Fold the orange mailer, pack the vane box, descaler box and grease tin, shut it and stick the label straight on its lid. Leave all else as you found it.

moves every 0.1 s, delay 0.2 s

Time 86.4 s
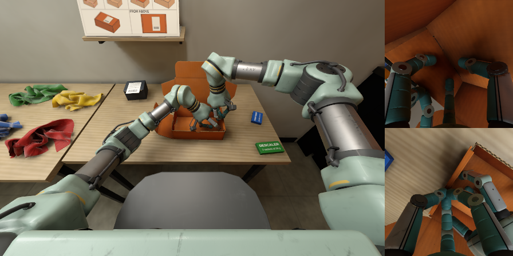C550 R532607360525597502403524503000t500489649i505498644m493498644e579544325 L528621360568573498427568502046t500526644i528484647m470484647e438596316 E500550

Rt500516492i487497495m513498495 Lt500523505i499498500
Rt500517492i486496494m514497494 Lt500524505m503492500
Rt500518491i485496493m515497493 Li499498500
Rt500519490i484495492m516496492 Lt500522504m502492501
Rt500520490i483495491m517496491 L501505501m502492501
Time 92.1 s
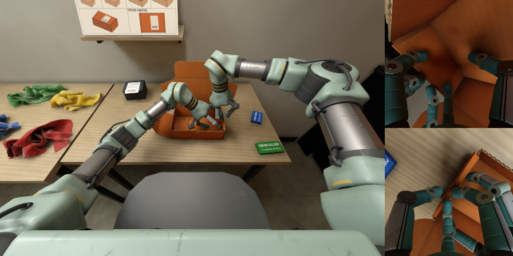C550 R534604358524597499403524503031t500475647i521510646m479510646e580541322 L522616359569572499428569502089t500553646i544473646m457469646e430593314 E500550

R483491498501500515500i497499500m502498500 L444445500500500508500t500453496i456527483m545532481
R479491499501500520500i497498500m503498500 L444446500500500511500t500452492i460524480m539527479
R476491499501500523500m502498500 L442451499500500513500t500506501i519490506m480491506
R472494499501500524500 L439459500500500514500t500513505i528484513m471484514
R467497499501500525500 L435468500500500515500t500515505i528482511m472482512
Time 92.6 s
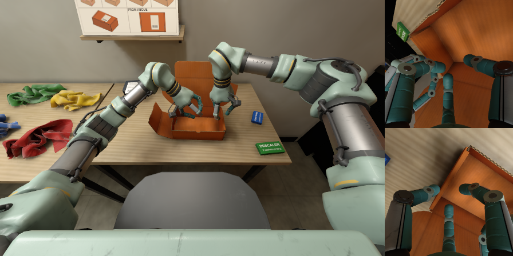C550 R529601358509600500400509503038t500473647i524514647m476514647e585544321 L502598359562579499421562502009t500524641i506498633m494498632e415577317 E500550

R462500500501500524500 L431480501500501516500t500504500i515491502m485491502
R461508500501500523500 L428490501500500515500
R466524500501500520500 L426500501
R473541500500500517500 L426507501500500503500
R479555500500500514500 L426515501500500494500t500501500
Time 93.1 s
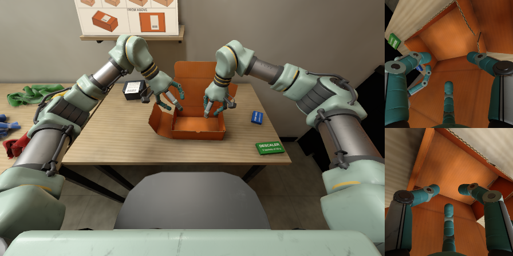C550 R515601358478598500403478502037t500473647i523513647m477513647e586557320 L476589359545589499411545502072t500544647i538478646m462478646e400562314 E500550

R484555500500500511500 L427521501500500487500
R490541499 L427525501500500482500e459528461
R495522499501501504500 L433523501500500482500e468525466
L453516500500500487500
L474508499
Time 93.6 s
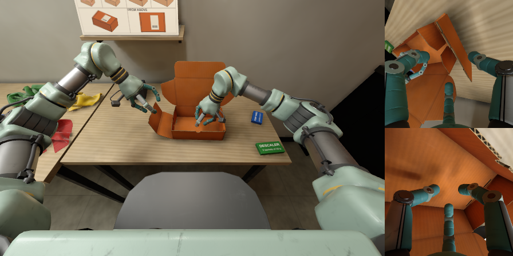C550 R507619358463593500407463502037t500473647i523513647m477513647e586573317 L448596360555584499416555502074t500545647i539478646m461478646e383569300 E500550

hold
hold
L501499499500500500500
hold
R500501498 L503503499500500498500
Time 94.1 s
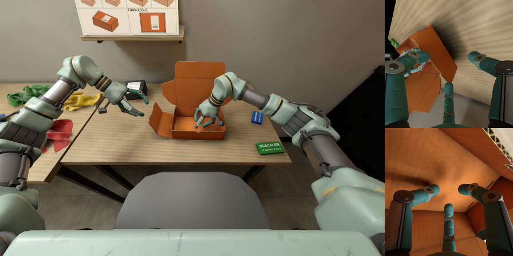C550 R507620358462592501408462503037t500473647i523513647m477513647e587574317 L439599360562579499421562502074t500545647i539478646m461478646e380571296 E500550

R500506499 L511514499500500494500
R500512499 L519527499500500489500
R502516500 L528539499499500486500
R504516499 L534542498499500485500
L541532498500500488500
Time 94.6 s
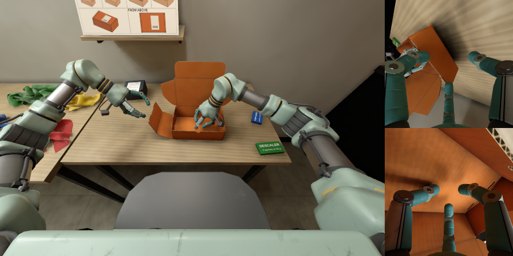C550 R507622359462592501408462503036t500475646i523513647m477513647e586576317 L442604360567574498426567502074t500545647i539478646m461478646e382577296 E500550

R502512499t500494503 L545519499500500491500
Rt500490504 L547507499
Rt500488505 L545498498i500499500
Rt500486506 L541489498500500501500m500500501
R498509499t500484507 L539485498500500505500
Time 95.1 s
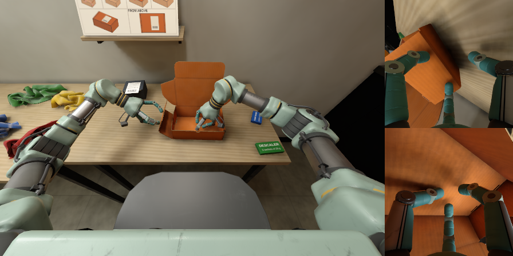C550 R508624359462593501407462503032t500482643i523513647m477513647e587576317 L457613361577564498436577502074t500545647i539478646m461478646e389588298 E500550

Rt500482507 L538483499500500512500i500501501m500501501
Rt500481507 L536484499501500518500
Rt500479507 L534489498501500523500
Rt500478507 L531494499501499525500
Rt500476507 L528499499501499526500
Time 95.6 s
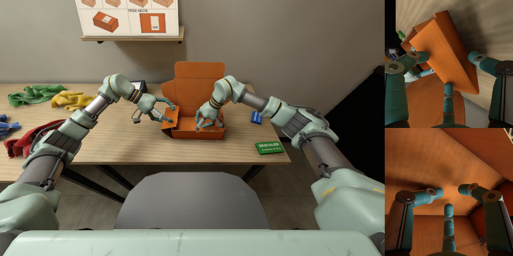C550 R508624359462593501407462503032t500481643i523513647m477513647e587576317 L472608360569573498427569502075t500545647i539477647m461477647e396583306 E500550

Rt500475507 L525502499501499527500
Rt500474507 L523505499501500527500
Rt500474507 L520507499501500527500t500498500
Rt500473507 L516510500501500527500i500501500
Rt500473507 L511512500501500527500
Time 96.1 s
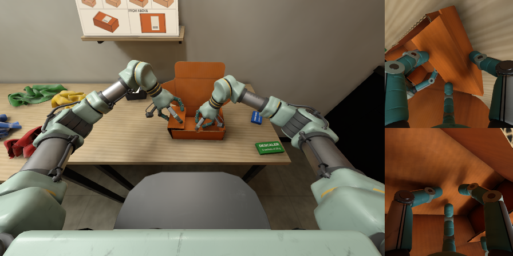C550 R508623359462593501407462503034t500479644i523513647m477513647e587576318 L481609360540592499408540502075t500546647i539477647m461477647e408571317 E500550

Rt500472507 L508514500501500527500i500501499
L505514500501500525500
Rt500472507 L503510500501500518500
hold
Rt500471507
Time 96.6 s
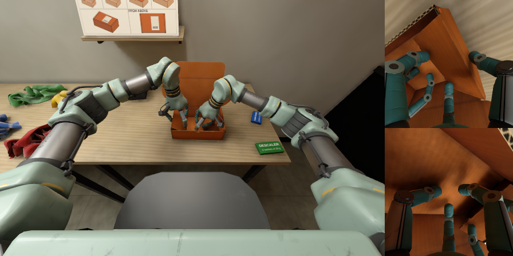C550 R508623359462593502408462503035t500478645i523513647m477513647e586576318 L484614360506600500400506503074t500545647i539478646m461477647e422561324 E500550

Rt500471506 Lt500498499
Lm500500499
hold
Li500500501
L501500500
Rt500471506 L501501501t500499500
L501502501m500500501
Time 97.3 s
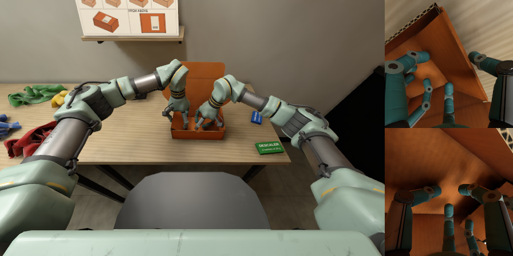C550 R507623359462593502408462503035t500477645i523513647m477513647e586576318 L484615360500600500400500503074t500545646i539477647m461477646e424560324 E500550

hold
Rt500471505
Lt500498501
L501500500
Rt500471506
Rt500478506i498499500m502499500 Li498501500m502501500
R501507500t500496504i495497500m505498500 L500500500t500499500i491505500m509505500
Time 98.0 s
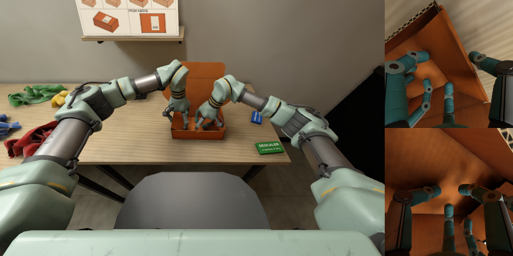C550 R507623359462592502408462503035t500476645i523513647m477513647e586576318 L484615360500600500400500503075t500545647i539477647m461477647e424561324 E500550

R499499501t500500503 L499500500i489506500m511506500
R497489501500500502500t500501502m503498500 L497499500t500499499i489506499m511507499
R495479500500499504500t500501500i493496497m507496497 L496499500i489507499m511507499
R496475499501500510500t500499501i499500500m501499500 L495498499i489507500m511507500
R499477497501500516500 L496498498t500499500i490506500m510507500
R500482497501500522500 L496498498i490507500m510507500
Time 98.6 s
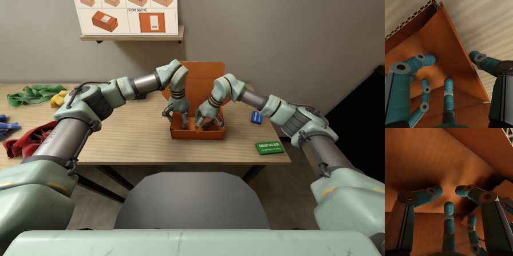C550 R507620359461592501408461503023t500480646i516509646m484510646e587574317 L483615359500600500400500503056t500546647i526484647m474484647e423560323 E500550

R501486498501500525500 L497498499i489507499m511507499
R501489499501500521500i501500500 L496499499t500489498i490506494m510507494
L496499500t500475494i478513484m522514484
L495498499t500464487i470518472m531518471
L495498499t500470488i476515478m525515477
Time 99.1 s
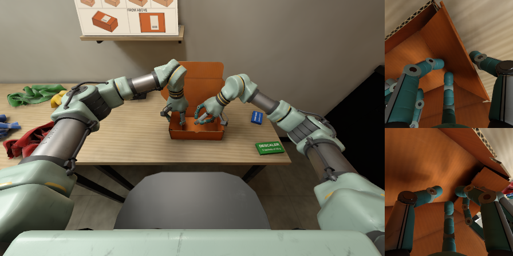C550 R506614359438578502422438502026t500479647i518511647m483510647e593583311 L482615359500600500400500503031t500543646i511493644m488493644e421560323 E500550

L495498499t500472488i475514480m526515479
L496498499t500475489
L496498499t500476489i475514480m526515478
L496498499t500476489i473515477m528515476
L496498499m529515474
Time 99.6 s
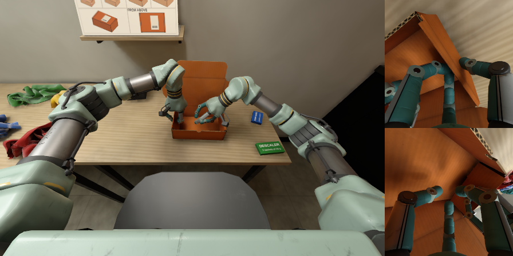C550 R506613359435576502424435502026t500479647i518510647m483510647e594583310 L480615360501600500400501503008t500525643i504498640m495498641e420560322 E500550

L496498499t500476489i472515476m529516474
L496498499t500477488i471516474m530516472
L496498499t500476488
L496499499i470516473m531516471
L498500499500500501500m531516471
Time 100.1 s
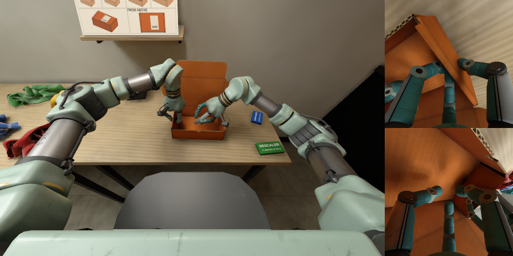C550 R506613359435576502424435502026t500479647i518510647m483510647e594583310 L479614360501600500400501503006t500523643i504499641m495499642e419560322 E500550

L499501499t500476487i470516472
Lt500475487m532517470
hold
hold
Li469516471
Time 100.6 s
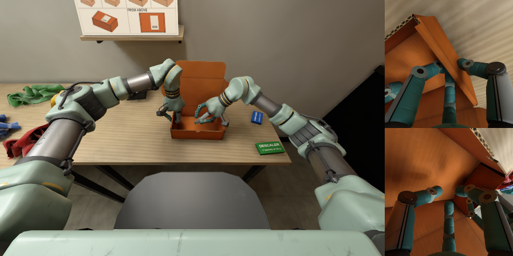C550 R506613359435576502424435502026t500479647i518510647m483510647e594583310 L478615360500600500400500503005t500523643i504499642m495500643e419560322 E500550

Lm532516469
hold
R499498498 L499498498
hold
hold
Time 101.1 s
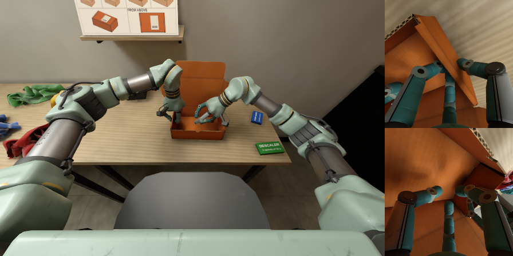C550 R506613359435576502424435502026t500479647i518510647m483510647e594583310 L479615360500600500400500503005t500523644i504500642m495500643e419560322 E500550

hold
R483500499500499503500
R466502499500499505500
R453506499500499506500
R451509499500499506500
R454512499
